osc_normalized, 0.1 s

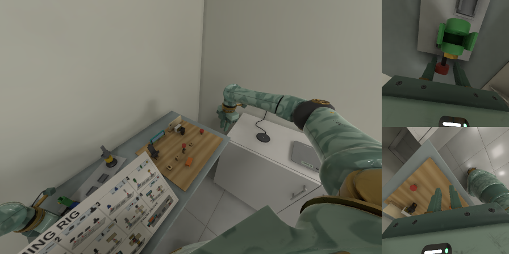R 510 -421 1049, 0 0 -100, -100 -9 -1, 20. L 444 392 882, 14 -11 -98, -64 -77 -1, 40. Base. Camera 104 -34 1527, 68 -31 -67, -41 -91 0

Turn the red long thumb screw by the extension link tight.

[0.000, 0.000, 0.000, 0.000, 0.000, 0.000, 0.64, 0.019, 0.025, 0.056, 0.000, 0.000, 0.000, 0.27, 0.000, 0.000, 0.000]
